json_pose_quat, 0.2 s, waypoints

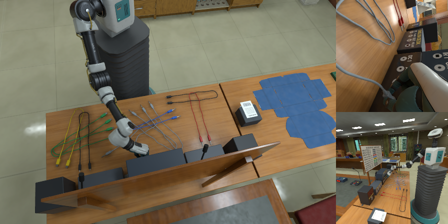R 637 -369 57, 49 -27 -83, 49 87 1, 0, tips 17 36 124, 16 58 126, 6 45 63, -10 43 56, -22 42 51. Base. Camera 872 -543 1231, -27 37 -89, 69 72 8
{"arm": {"position": [0.637, -0.369, 0.057], "rotation": [0.286, 0.242, 0.924, -0.072], "gripper": 0.000, "thumb": [0.017, 0.036, 0.124], "index": [0.016, 0.058, 0.126], "middle": [0.006, 0.045, 0.063], "ring": [-0.010, 0.043, 0.056], "little": [-0.022, 0.042, 0.051]}, "base": [0.000, 0.000, 0.000]}

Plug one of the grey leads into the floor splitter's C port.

{"arm": {"position": [0.634, -0.368, 0.058], "rotation": [0.288, 0.243, 0.923, -0.074], "gripper": 0.001, "thumb": [0.020, 0.072, 0.105], "index": [0.024, 0.020, 0.103], "ring": [-0.010, 0.041, 0.057]}}
